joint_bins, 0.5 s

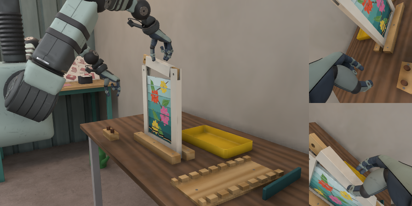R joints 148 4 56 76 55 -29 -8, 555 2 373, 1 18 -98, 100 0 1, 40, tips 13 13 105, 20 65 105, 5 66 105, -9 33 55. L joints 160 65 31 117 49 -14 -68, 462 294 198, -1 0 -100, -87 50 1, 18, tips 13 -18 104, 13 -61 105, 5 -36 62, -8 -34 55. Torso joints 597. Base. Camera 21 -910 422, 47 86 -21, 87 -49 -3

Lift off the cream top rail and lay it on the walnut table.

123 130 130 139 125 140 136 126 128 128 128 128 128 128 128 128 128 128 128 128 128 128 128 128 128 128 128 58 128 128 128 128 128 128 128 128 128 128 128 128 128 128 128 128
